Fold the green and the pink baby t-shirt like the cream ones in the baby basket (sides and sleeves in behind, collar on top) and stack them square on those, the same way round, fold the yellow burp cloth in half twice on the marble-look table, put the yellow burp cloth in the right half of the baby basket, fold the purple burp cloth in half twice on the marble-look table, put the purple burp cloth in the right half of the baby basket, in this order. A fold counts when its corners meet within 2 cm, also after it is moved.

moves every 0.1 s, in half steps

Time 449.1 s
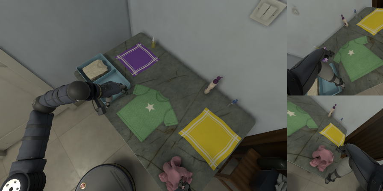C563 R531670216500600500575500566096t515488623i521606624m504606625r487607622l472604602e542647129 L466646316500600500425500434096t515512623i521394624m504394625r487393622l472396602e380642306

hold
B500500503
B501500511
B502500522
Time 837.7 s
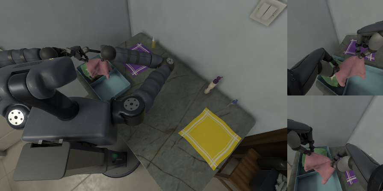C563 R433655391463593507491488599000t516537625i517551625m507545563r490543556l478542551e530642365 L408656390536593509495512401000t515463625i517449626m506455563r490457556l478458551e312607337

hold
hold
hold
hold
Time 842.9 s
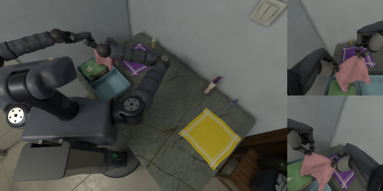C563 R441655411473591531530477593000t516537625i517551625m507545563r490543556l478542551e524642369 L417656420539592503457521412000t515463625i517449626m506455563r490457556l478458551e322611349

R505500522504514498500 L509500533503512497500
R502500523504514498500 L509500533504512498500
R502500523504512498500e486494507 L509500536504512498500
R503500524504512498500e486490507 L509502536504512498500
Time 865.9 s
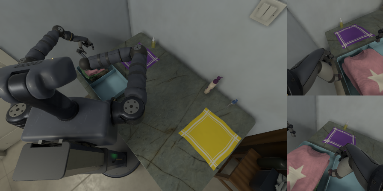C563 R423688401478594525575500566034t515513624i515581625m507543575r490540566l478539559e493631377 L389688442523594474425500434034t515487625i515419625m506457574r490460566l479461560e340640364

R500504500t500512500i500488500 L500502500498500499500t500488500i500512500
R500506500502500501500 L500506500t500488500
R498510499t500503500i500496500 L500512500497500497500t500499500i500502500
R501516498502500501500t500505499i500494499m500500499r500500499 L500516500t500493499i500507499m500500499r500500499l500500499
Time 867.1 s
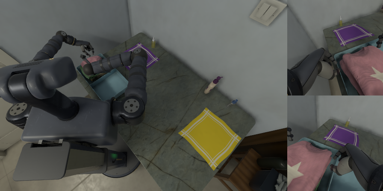C563 R423698402475593528575500566011t515528624i515565625m506543574r490541566l479539559e493638377 L389698441528591468425500434009t515471624i516436625m506457574r490460565l478461559e346646365

R499518502 L503518497
R497516500 L503514497
R499512502 L501510498
R500508500 L500506500
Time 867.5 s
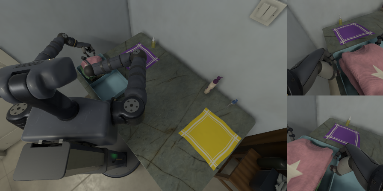C563 R422702402475593528575500566013t515527625i515566625m507543575r490540566l478539559e492640377 L389701441528591468425500434013t515473625i515434625m506457575r490460566l478461560e346648365

hold
hold
L501500498
R500500500
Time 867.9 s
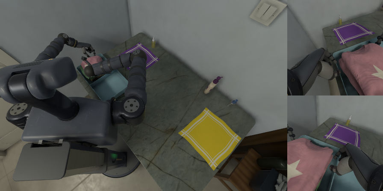C563 R422702402475593528575500566013t515527625i515566625m507543575r490540566l478539559e492640377 L389702441528591468425500434013t515473625i515434625m506457575r490460566l478461560e346648365

hold
L500500500
hold
L501502498
R499500502 L504502495
R497502503 L504504495
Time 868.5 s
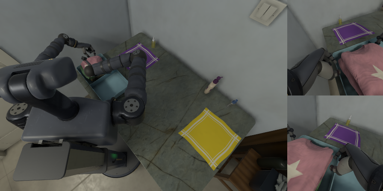C563 R422703402475593528575500566013t515527625i515566625m507543575r490540566l478539559e492640377 L390702440528591468425500434013t515473625i515434625m506457575r490460566l478461560e346649365

R496502502 L504504495
L504506493
R497500503 L504506493
L505504494
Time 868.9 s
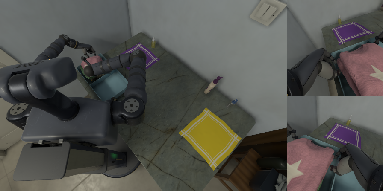C563 R421703403475593528575500566013t515527625i515566625m507543575r490540566l478539559e491640377 L391703439528591468425500434013t515473625i515434625m506457575r490460566l478461560e344649364

R497500503 L507500495
L506498492
R497500503 L506498492
L505498494e493492499
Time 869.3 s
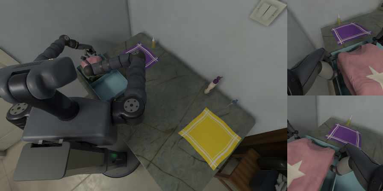C563 R421703403475593528575500566013t515527625i515566625m507543575r490540566l478539559e491640377 L392703437528591468425500434013t515473625i515434625m506457575r490460566l478461560e342649363

R497500503 L505498494
L505496494
R499498502 L505498494
L504496495
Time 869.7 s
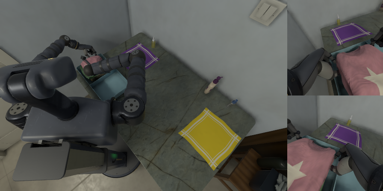C563 R420703404475593528575500566013t515527625i515566625m507543575r490540566l478539559e490640377 L393703436528591468425500434013t515473625i515434625m506457575r490460566l478461560e340648362

R499498502 L504494495
R499498502 L504494495
hold
L503498497
